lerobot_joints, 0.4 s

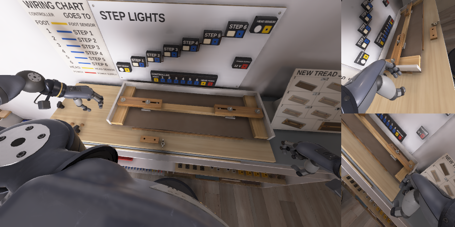R joints 62 90 -80 130 73 -40 9, 405 -301 992, 0 0 -100, 82 57 0, 22, tips 17 21 107, 17 72 108, 6 44 74, -10 40 66, -21 39 59. L joints 76 120 -100 110 127 -45 -67, 278 519 987, 1 0 -100, -82 57 -1, 35, tips 15 -22 124, 24 -72 126, 6 -72 125, -10 -40 66, -21 -39 59. Torso joints 771. Base. Head 26 56. Camera 114 31 1470, 50 25 -83, 44 -90 0
{"right_j1.pos": 62.4, "right_j2.pos": 90.0, "right_j3.pos": -80.3, "right_j4.pos": 129.6, "right_j5.pos": 72.6, "right_j6.pos": -39.7, "right_j7.pos": 9.1, "right_grip.pos": 23, "right_thumb_x.pos": 16.5, "right_thumb_y.pos": 21.2, "right_thumb_z.pos": 106.7, "right_index_x.pos": 16.7, "right_index_y.pos": 72.2, "right_index_z.pos": 107.8, "right_middle_x.pos": 6.4, "right_middle_y.pos": 43.5, "right_middle_z.pos": 74.3, "right_ring_x.pos": -10.1, "right_ring_y.pos": 40.0, "right_ring_z.pos": 66.0, "right_little_x.pos": -21.2, "right_little_y.pos": 39.1, "right_little_z.pos": 59.3, "left_j1.pos": 75.8, "left_j2.pos": 120.4, "left_j3.pos": -100.0, "left_j4.pos": 110.3, "left_j5.pos": 126.7, "left_j6.pos": -44.9, "left_j7.pos": -67.4, "left_grip.pos": 36, "left_thumb_x.pos": 15.1, "left_thumb_y.pos": -22.3, "left_thumb_z.pos": 124.3, "left_index_x.pos": 23.8, "left_index_y.pos": -71.8, "left_index_z.pos": 125.5, "left_middle_x.pos": 6.1, "left_middle_y.pos": -71.8, "left_middle_z.pos": 125.4, "left_ring_x.pos": -9.8, "left_ring_y.pos": -40.4, "left_ring_z.pos": 65.5, "left_little_x.pos": -21.5, "left_little_y.pos": -38.8, "left_little_z.pos": 59.2, "t1.pos": 770.7, "forward.pos": 0.0, "left.pos": 0.0, "turn_left.pos": 0.0, "pan.pos": 26.1, "tilt.pos": 56.0}

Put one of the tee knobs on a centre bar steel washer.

{"right_j1.pos": 62.4, "right_j2.pos": 90.0, "right_j3.pos": -80.3, "right_j4.pos": 129.6, "right_j5.pos": 72.5, "right_j6.pos": -39.7, "right_j7.pos": 9.1, "right_grip.pos": 23, "right_thumb_x.pos": 16.5, "right_thumb_y.pos": 21.1, "right_thumb_z.pos": 106.7, "right_index_x.pos": 16.7, "right_index_y.pos": 72.0, "right_index_z.pos": 107.7, "right_middle_x.pos": 6.4, "right_middle_y.pos": 43.5, "right_middle_z.pos": 74.4, "right_ring_x.pos": -10.2, "right_ring_y.pos": 40.2, "right_ring_z.pos": 65.6, "right_little_x.pos": -21.6, "right_little_y.pos": 39.1, "right_little_z.pos": 59.4, "left_j1.pos": 79.9, "left_j2.pos": 120.8, "left_j3.pos": -102.3, "left_j4.pos": 102.8, "left_j5.pos": 130.8, "left_j6.pos": -61.1, "left_j7.pos": -88.8, "left_grip.pos": 36, "left_thumb_x.pos": 14.2, "left_thumb_y.pos": -22.3, "left_thumb_z.pos": 124.3, "left_index_x.pos": 23.8, "left_index_y.pos": -70.0, "left_index_z.pos": 125.4, "left_middle_x.pos": 6.1, "left_middle_y.pos": -70.7, "left_middle_z.pos": 125.1, "left_ring_x.pos": -9.8, "left_ring_y.pos": -39.7, "left_ring_z.pos": 66.0, "left_little_x.pos": -21.5, "left_little_y.pos": -38.8, "left_little_z.pos": 60.1, "t1.pos": 770.7, "forward.pos": 0.0, "left.pos": 0.0, "turn_left.pos": 0.0, "pan.pos": 25.9, "tilt.pos": 56.0}
